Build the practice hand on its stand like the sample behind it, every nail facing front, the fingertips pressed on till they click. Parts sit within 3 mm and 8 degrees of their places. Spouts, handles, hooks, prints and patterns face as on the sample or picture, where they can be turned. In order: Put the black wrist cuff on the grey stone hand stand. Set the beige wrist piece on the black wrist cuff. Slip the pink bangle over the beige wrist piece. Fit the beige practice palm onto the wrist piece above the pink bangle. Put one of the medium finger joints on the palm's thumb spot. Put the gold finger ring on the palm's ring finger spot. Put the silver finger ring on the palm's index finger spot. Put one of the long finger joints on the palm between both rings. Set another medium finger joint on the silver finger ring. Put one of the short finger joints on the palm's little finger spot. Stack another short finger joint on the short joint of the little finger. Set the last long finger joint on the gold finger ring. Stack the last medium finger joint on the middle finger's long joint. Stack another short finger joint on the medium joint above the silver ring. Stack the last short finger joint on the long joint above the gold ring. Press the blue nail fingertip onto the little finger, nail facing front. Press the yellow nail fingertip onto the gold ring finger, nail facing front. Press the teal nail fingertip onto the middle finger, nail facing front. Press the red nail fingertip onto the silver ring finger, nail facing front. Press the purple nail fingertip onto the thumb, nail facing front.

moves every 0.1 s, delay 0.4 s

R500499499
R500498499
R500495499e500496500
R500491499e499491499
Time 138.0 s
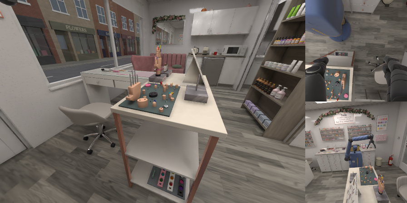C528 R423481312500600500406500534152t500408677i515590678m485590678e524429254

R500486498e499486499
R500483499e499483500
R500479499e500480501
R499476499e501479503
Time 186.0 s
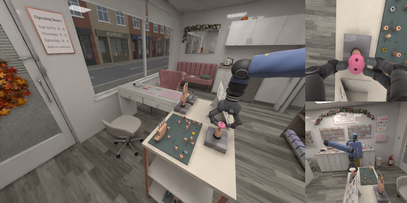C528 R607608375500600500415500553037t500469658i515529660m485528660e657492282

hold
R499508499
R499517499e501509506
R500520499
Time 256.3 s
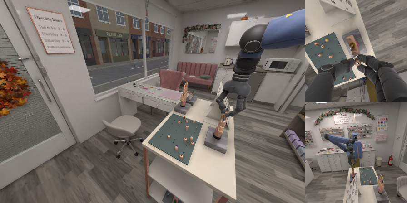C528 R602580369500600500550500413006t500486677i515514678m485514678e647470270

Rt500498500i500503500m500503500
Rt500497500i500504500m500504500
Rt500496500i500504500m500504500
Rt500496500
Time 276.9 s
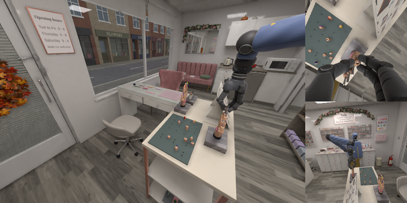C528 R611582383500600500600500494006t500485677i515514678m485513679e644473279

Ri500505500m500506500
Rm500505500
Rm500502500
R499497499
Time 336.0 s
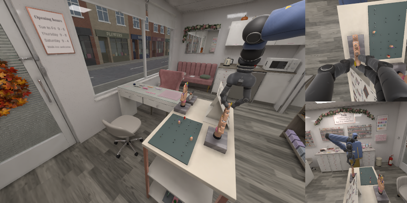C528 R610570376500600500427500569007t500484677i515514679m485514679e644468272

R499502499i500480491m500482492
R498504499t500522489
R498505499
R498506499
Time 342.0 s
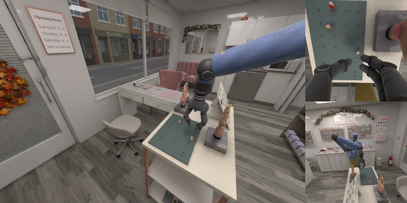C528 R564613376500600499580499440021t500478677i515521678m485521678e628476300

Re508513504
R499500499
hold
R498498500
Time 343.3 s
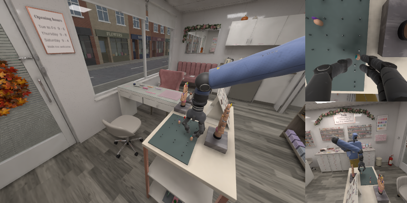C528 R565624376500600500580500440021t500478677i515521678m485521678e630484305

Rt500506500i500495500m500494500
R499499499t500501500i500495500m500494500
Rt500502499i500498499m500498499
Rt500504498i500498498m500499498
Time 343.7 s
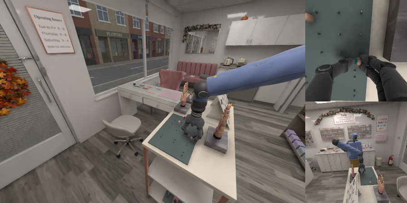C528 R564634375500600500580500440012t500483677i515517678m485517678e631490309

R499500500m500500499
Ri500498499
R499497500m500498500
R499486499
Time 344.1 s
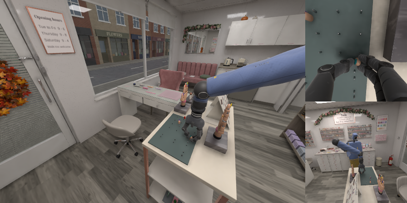C528 R564634375500600500580501440008t500484677i515515678m485514679e631490309

R499473499e497484491
R499457499
R499447499
R503446499
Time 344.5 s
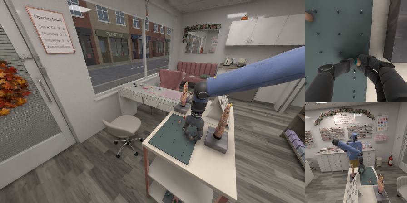C528 R564634376500600500580501440008t500485677i515516678m485515678e631490309

R507452499499502499500
R510461499499511499500e502484483
R512469499499522500500e506491485
R514474499500532500500e511497487
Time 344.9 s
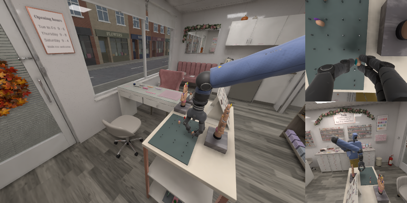C528 R565619375500600501580501440008t500485677i515516678m485515679e631481302

R515476499500537500500e512501488
R516477498500539500500e512501489
R516478497499540500500e512502490
R517479498499540500500e512503490
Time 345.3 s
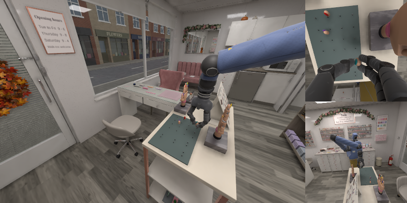C528 R569602375500600500570500428008t500485677i515516678m485515679e632474293

R518480498499540500500e511504490
R518480498500540499500e511503491
R518479498500540499500e511502491
R518479498499540500500e510502491
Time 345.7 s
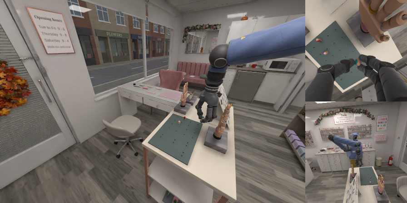C528 R576593375500600501521501402008t500485677i515516678m485515679e638474288

R518479498499539500500e503494488
R518479498499540499500e498488486
R517479498500540499500e500491488
R517479498500540500500e502493488
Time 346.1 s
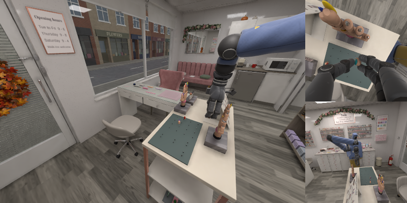C528 R584585374500600501464500407008t500485677i515516678m485515679e642474283

R519479498500540500500e498489487
R520480498499540500500e499492489
R519479498499539500500e498491489
R520481498499532499500e496489488
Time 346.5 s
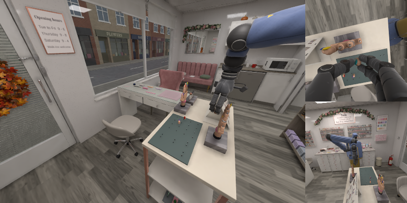C528 R592576373500600500419500441008t500485677i515516678m485515679e643471277

R517484497500522499500e497492490
R512493498500513499500e502499495
R507502499e504504500
R502506500e504505503
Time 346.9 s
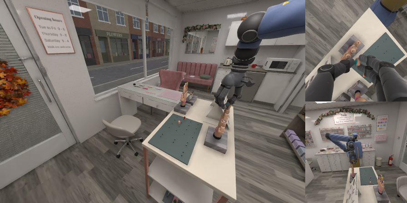C528 R601568373499600500400499496008t500485677i515516678m485515679e643467271

R499504500t500502499m500497498e503504503
R498501499e502502502
Re502502501
R498499499
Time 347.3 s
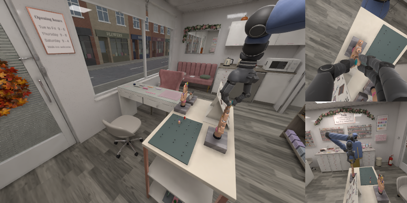C528 R607565373499600500402499517008t500485677i515516678m485515679e643465268

hold
hold
hold
R499499499500499500500
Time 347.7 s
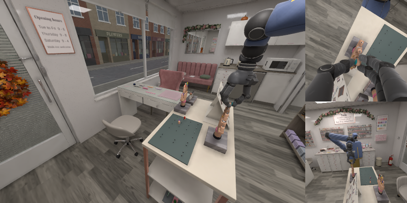C528 R607567372500600500401500517008t500485677i515516678m485514678e643465268

R500500499500495500500
R501501498499492499500
R500502498499494499500
R498503499
R498504500t500503499m500499500
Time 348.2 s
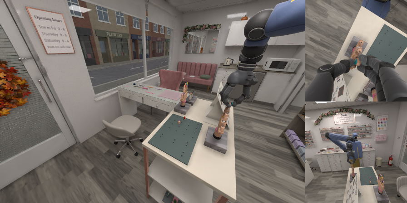C528 R607567373500600500401500516008t500485677i515516678m485514677e643465269

R499504500
hold
hold
hold
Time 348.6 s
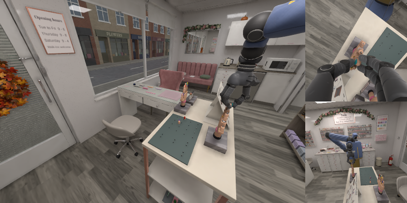C528 R607569372500600499400501509008t500485677i515516678m485514677e643465269

R499499499500500502500t500508497i500493498m500494498
R499500498500500504500t500515493i500487495m500488495
R499501498t500522489i500482492m500483492
R499502499i500482492m500485493
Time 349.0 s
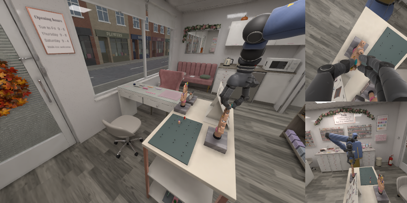C528 R607570372500600499400501509008t500485676i515516678m485514678e643466270

R498503500i500481492m500486494
R498505500t500519491m500487495
R498506499m500488495
R499508499
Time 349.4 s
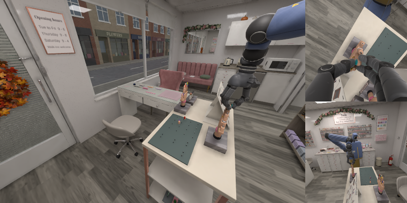C528 R607570372497600499400497509003t500487675i515515678m485511677e646468269

R499509499
R499510499t500520490i500483493m500487495e502504502
R499512499
R499513499
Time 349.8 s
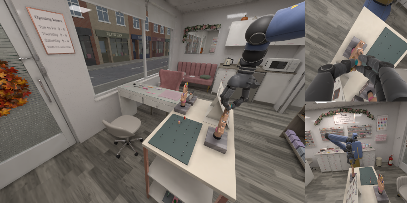C528 R607571372497600499400497509002t500488675i515515678m485510676e646468269

R499511499
hold
hold
hold
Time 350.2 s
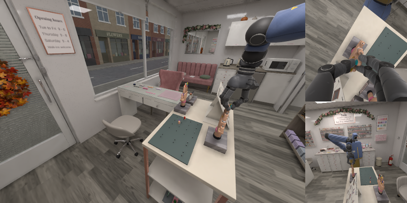C528 R607573373497600499400497509002t500488675i515515677m485510676e647469270

hold
R500509498500505499500
R499509498500509499500
R499509497499511499500
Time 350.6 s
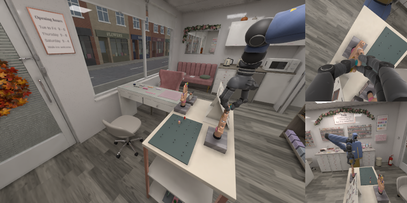C528 R607573373496600499400496509002t500488675i515515677m485511676e647469270

R499509497499510500500
R500504497499507500500
R501500496t500515493i500487495m500489496
R500498497t500505498i500496499m500496499
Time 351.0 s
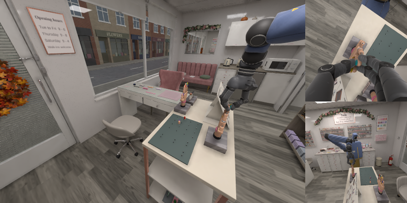C528 R607573373496600500401497516002t500488675i515515677m485511676e648469269

R500497497t500499500i500501500m500500499
R499497498500501499500t500498500i500502500m500501500
Rt500497500i500503500m500502500
Rt500496500i500504500m500503500
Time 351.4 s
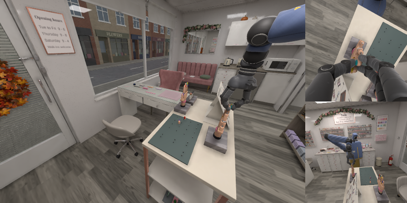C528 R608572372496600500403496523004t500487675i515515677m485513676e648470268

Rt500492501i500508500m500508501
R498498499t500492501i500508500m500510501
Ri500507500m500509501
Ri500502500
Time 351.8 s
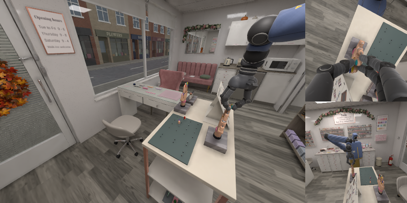C528 R608572371497600500403497524009t500484675i515518678m485515677e648470268

R498498499i500498500m500500501
Rt500499500m500498500
hold
hold
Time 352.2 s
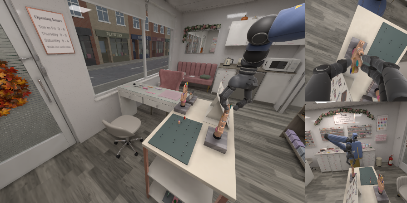C528 R608572371497600500403497524027t500476676i515526678m485526678e648470268

R498487499e495494498
R498474499e490488496
R496464501e486485497
R495464505500501500500e485486502
R490478514500505500500
R485496522499511500500t500502500i500497500m500497500
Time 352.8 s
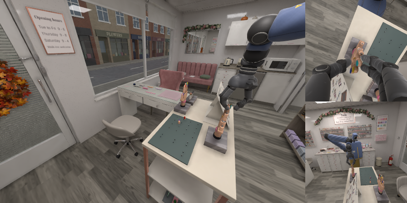C528 R607568371497600500403497524026t500475676i515524678m485524678e645466266

R483513526499515500500t500505499m500496499
R482520526500518499500t500502500m500498500
R483524524500520499500t500506498i500496499m500495499
R483524523500520500500t500499500i500501500m500501500e496518529
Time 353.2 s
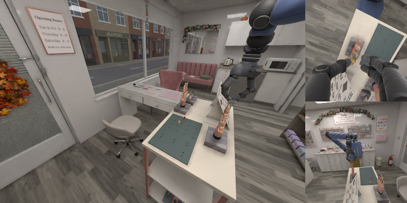C528 R606557374497600500404497527026t500475676i515524678m485524678e641463268

R483524523500519500500i500501501m500501501e496519528
R483524522500519500500t500497501e495520528
R483525523500519500500e495521528
R484525523501520500500
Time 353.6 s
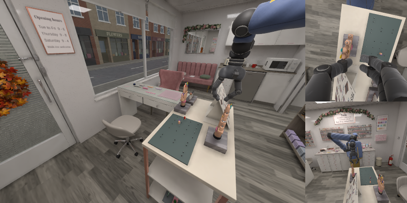C528 R599565385497600499413498550019t500479676i515520677m485520678e637468280

R484525523501519499500
R484525523500519499500
R483524523500519500500
R483525523501520500500
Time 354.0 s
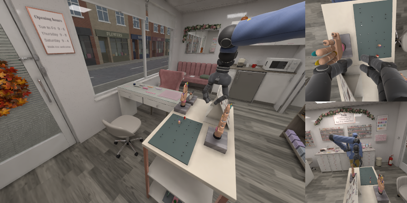C528 R593576395497600499431499572021t500478676i515521678m485522678e634475292

R483525523501519499500e485518525
R483524523500519499500e476510524
R483523523500519499500e478512524
R483524523501520499500e483520526
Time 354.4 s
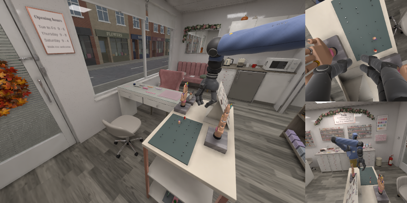C528 R586588406498600500457499590021t500478676i515521678m485522678e630486306

R484525523501520499500e485526526
R484526522500519500500e484528526
R485527522500519500500e483529526
R485527521501518499500
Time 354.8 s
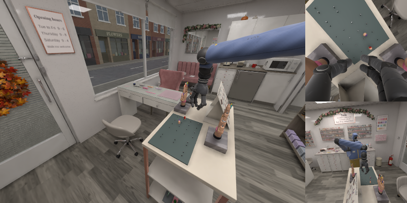C528 R580599416499600500484500599021t500478676i515521678m485522678e621491316

R487529518501513499500
R489529514501506500500
R493525508501502500500
R496518503
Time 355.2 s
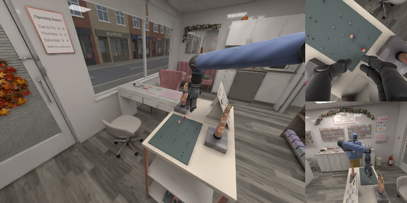C528 R574608424499600499508501600021t500478676i515521678m485522678e615499324

R498509499
R499503499
hold
R499499499
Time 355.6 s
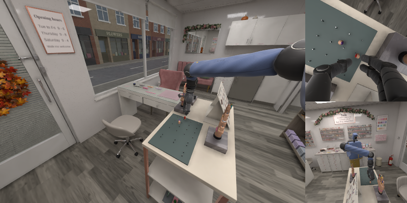C528 R570621430500600500521501598021t500478676i515521678m485522678e611508331

hold
hold
hold
hold
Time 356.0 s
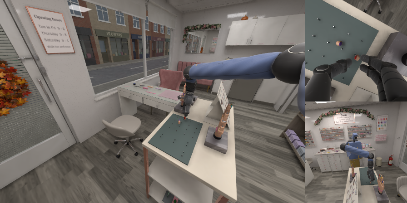C528 R570624430500600500521500598021t500478676i515521678m485522678e612510331

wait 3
R501510499500498500500e496506505
R502521499500496499500
R501525499
R499520499500499500500t500503501i500495500m500495500
R499511499t500504501i500494500m500494500
R499503499t500505500m500494499
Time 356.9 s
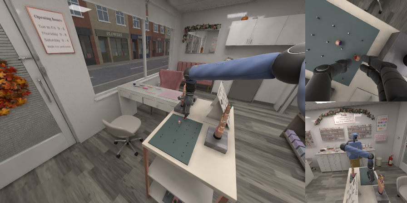C528 R571628431500600500518500598021t500478676i515521678m485522678e612512332

R499500499t500506500i500494500m500494500
Rt500506500i500494500m500494500
Rt500500499i500499500m500495500
Rt500499499i500500499m500494499
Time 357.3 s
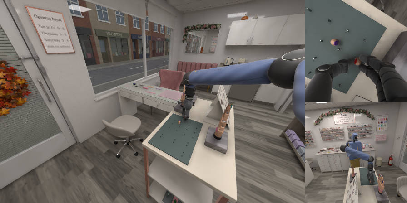C528 R571634430500600500517500599014t500480677i515517678m485517679e612515333

Rt500504498i500496498m500498499
Rt500507498i500495498
R498497499t500507499i500495499
R498488499m500498499
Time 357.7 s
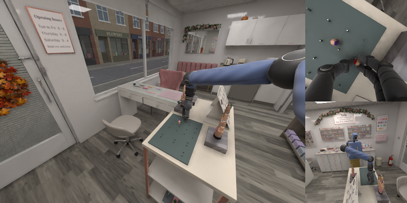C528 R571634430500600500517500599008t500482677i515515679m485512679e613515333

R500476498500499500500
R504463490500496500500e502477490
R509456481500491500500
R512456473500484500500
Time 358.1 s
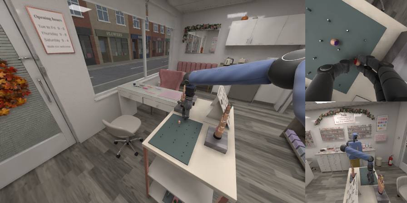C528 R571633430500600500517500599007t500484677i515515679m485512678e613515332

R514459470500478500500
R515461468499474499500e514466473
R515460467499473499500e512465471
R515459467499473500500e513466469
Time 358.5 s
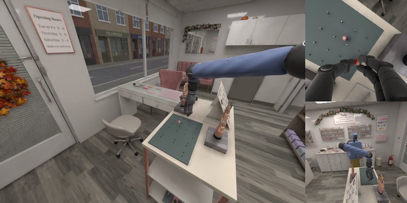C528 R574619425500600500508500600007t500484677i515515679m485512678e615506327

R515460467499474500500e513469468
R515461468499474500500e511470468
R515461468499474500500e509471467
R515461467499474500500
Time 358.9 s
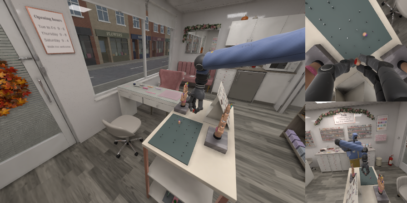C528 R580603412501600501472499596007t500484677i515515679m485512678e623491315

R516460467499474500500
R515460468499474499500
R515460468499473499500e503473464
R514461468499474500500e502474464
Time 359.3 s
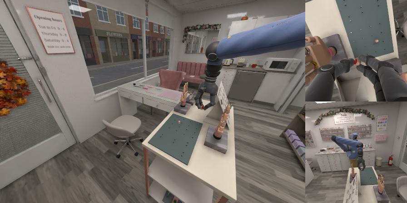C528 R587587399500600501438499579007t500484677i515515679m485512678e629477300

R515461468499474500500e502476463
R515463468499475500500e501478464
R515467468499477499500
R513480472500483499500
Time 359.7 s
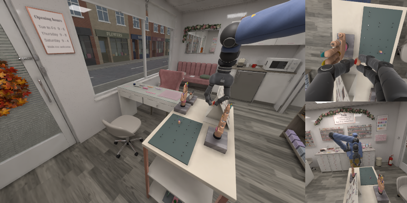C528 R594571386500600501413500550007t500484677i515515679m485512678e632466284

R511497477499489500500
R507518486499495500500
R502530494e513513504
R499529498e511513508
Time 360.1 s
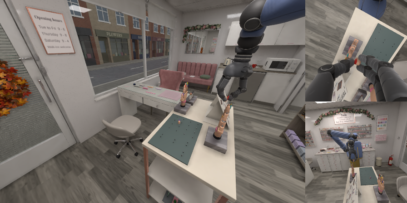C528 R601557372500600501401500516007t500484677i515515679m485512678e634455264

R497519499e513516508
R498510498e515517507
R499504498e513514506
R499501499e508509505
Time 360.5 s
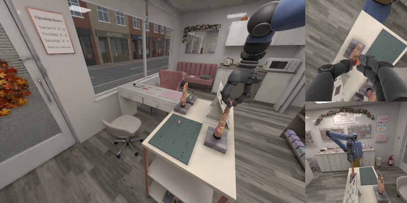C528 R603565368500600500401500511007t500484677i515515679m485512678e638458263

hold
R498500500
hold
hold
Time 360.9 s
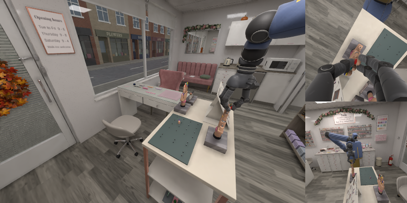C528 R603570368500600500401500511007t500484677i515515679m485512678e643463265

hold
R498499499499500500500
R498501499498500499500
R498503499497500499500
R499503500
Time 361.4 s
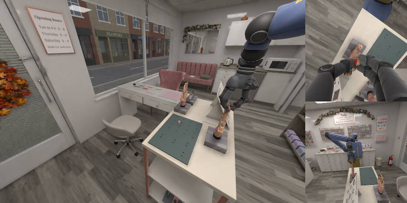C528 R603570368500600500401500511007t500484677i515515679m485512678e644464265

R499503500
R500503499
R499502498
hold
